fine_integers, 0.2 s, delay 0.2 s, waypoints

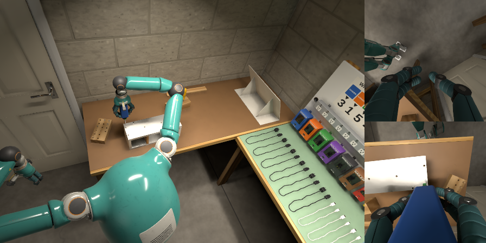R 415 -200 260, 0 0 -100, 34 94 0, 35, tips 0 -26 145, 12 26 146, -12 27 146. L 359 337 178, 1 0 -100, 84 54 1, 14, tips 0 16 146, 12 -15 147, -12 -15 147. Base. Camera -361 174 1234, 42 -49 -77, -65 -75 12
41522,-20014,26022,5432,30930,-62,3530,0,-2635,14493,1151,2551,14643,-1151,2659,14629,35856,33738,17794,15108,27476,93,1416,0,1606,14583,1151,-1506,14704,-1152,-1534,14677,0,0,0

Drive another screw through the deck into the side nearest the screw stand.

41523,-20016,27422,5344,30963,-233,2064,0,861,12751,1152,-256,13523,-1151,-332,13432,35863,33707,17771,15081,27443,-14,1438,0,1602,14588,1151,-1504,14711,-1152,-1478,14629,-7,-3,0
